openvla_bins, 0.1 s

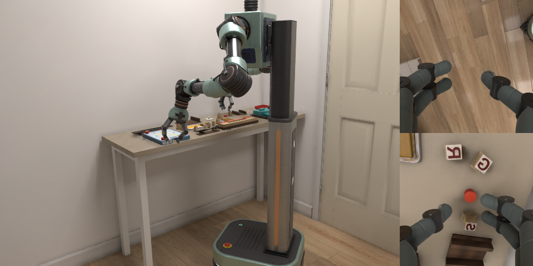R 186 -177 2495, -1 94 35, -69 -25 67, 34, tips 0 -26 146, 12 25 146, -12 25 146. L -123 25 1592, -26 94 22, 93 19 31, 35, tips 0 27 146, 12 -26 147, -12 -25 146. Base. Camera 539, -3 -97 -26

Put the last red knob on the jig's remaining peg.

127 132 132 122 129 126 70 128 128 128 128 128 128 128 128 128 128 128 128 128 128 128 71 128 128 128 128 128 128 128 128 128 128 128 128
